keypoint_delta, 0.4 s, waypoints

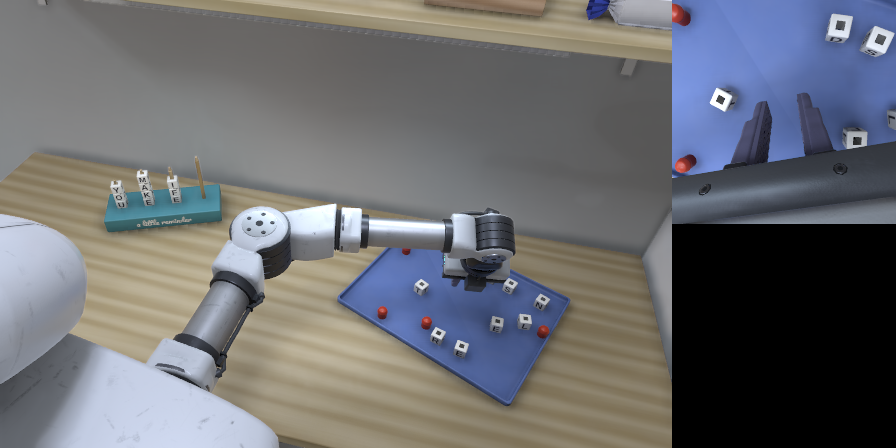R 265 793 695, 4 91 40, 99 1 -11, 26. Base. Camera 867, 1 68 73, 100 -2 0

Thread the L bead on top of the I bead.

R616523448507501503506500498
